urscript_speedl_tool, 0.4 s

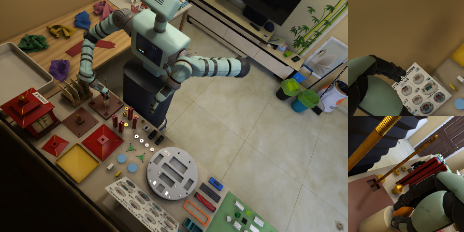R -200 1213 798, 13 99 -11, 92 -16 -36, 7, tips 12 29 104, 20 47 105, 6 49 105. L 101 765 497, -1 100 0, 60 1 80, 81, tips 13 10 103, 18 -89 104, 3 -90 105. Base. Camera 1320, 19 85 50, 98 -22 0

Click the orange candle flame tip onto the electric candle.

speedl(in_tool([-0.001, 0.000, 0.013, 0.00, 0.00, 0.00]), a=5) # right
rq_move(255) # right
set_thumb([0.002, 0.005, -0.003]) # right
set_index([0.000, 0.000, 0.000]) # right
set_middle([-0.002, -0.003, -0.001]) # right
speedl(in_tool([0.000, 0.000, 0.000, 0.00, 0.00, 0.00]), a=5) # left
rq_move(0) # left
set_thumb([0.000, 0.000, 0.000]) # left
set_index([0.000, 0.000, 0.000]) # left
set_middle([0.000, 0.000, 0.000]) # left
set_base([0.000, 0.000, 0.000])
